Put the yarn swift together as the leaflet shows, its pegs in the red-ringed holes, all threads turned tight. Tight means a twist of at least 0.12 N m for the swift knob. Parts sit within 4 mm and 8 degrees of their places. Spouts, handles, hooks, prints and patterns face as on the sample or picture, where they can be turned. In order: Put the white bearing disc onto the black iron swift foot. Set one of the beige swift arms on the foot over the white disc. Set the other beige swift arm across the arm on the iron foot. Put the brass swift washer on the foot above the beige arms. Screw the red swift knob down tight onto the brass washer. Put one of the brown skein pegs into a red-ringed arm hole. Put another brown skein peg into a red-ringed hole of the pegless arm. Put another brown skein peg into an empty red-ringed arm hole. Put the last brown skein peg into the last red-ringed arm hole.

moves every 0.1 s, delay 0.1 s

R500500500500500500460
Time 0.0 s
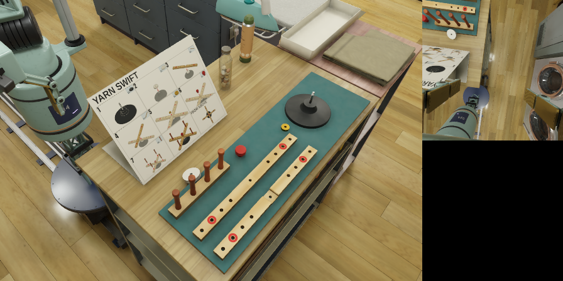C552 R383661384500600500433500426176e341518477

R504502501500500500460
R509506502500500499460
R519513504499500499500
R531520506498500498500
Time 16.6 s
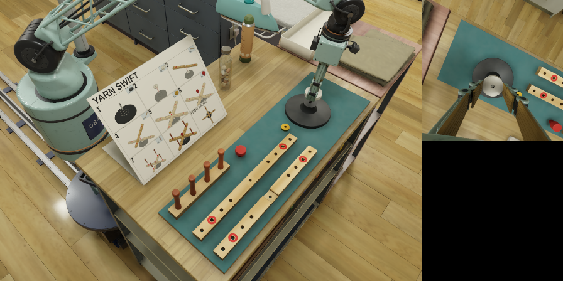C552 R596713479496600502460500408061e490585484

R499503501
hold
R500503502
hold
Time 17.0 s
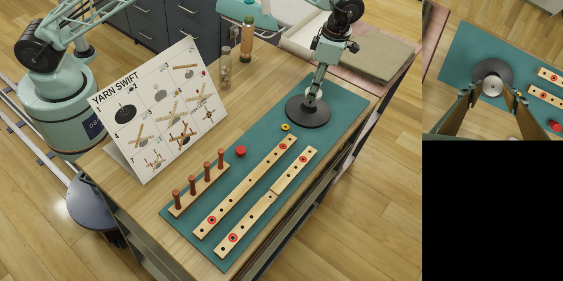C552 R596713479496600502460500408061e489585484

R501502501
R501500500
R500501500
R500503500
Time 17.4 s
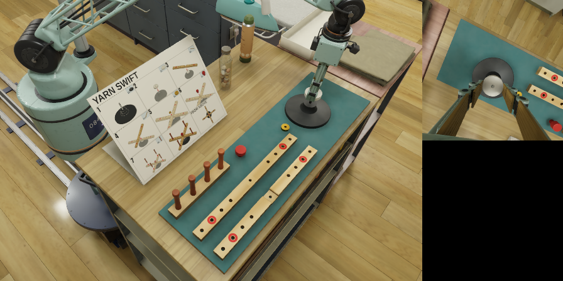C552 R596714480495600502460500408061e490586484

R500503500
R500503500499500500500
R500503500
R500502500
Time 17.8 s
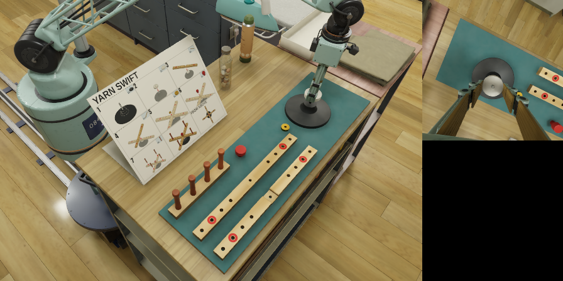C552 R596715480496600501460499408061e490586484

R500502500
R500502500
R500503500
R500503500500500499500
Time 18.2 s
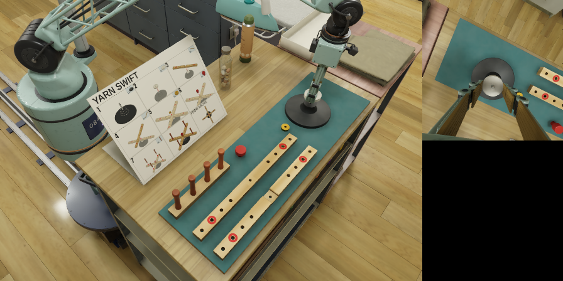C552 R596716480496600501460499408061e490586485

R500503500
R500502500
R501502500
R500503500500500500500
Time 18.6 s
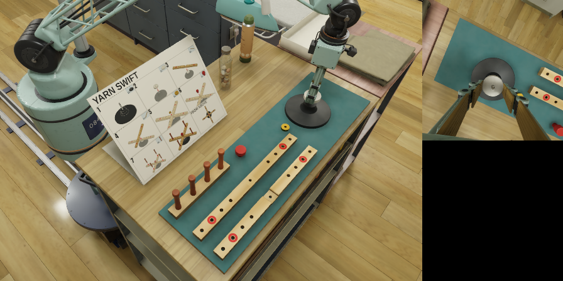C552 R596718480497600501460500408061e490585485

R500503500500500499500
R500502500
R501501500
R501503500500500500500
